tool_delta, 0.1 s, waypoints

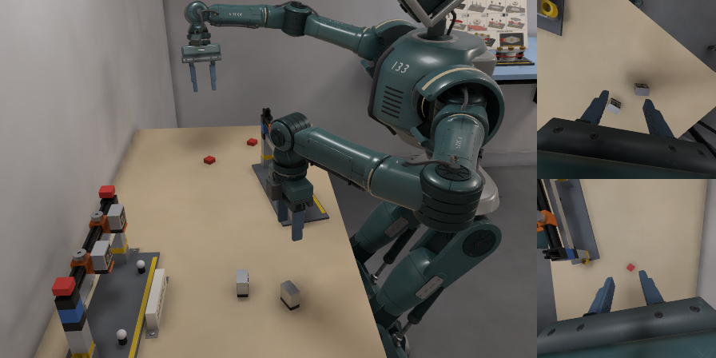R -195 477 1352, 7 96 -25, -96 0 -26, 43. L 37 573 788, 0 100 0, 38 0 -93, 60. Base. Camera 734, -1 51 86, 100 1 0

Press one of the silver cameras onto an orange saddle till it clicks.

R500500500499500500501 L492522523500500493500 B500500500
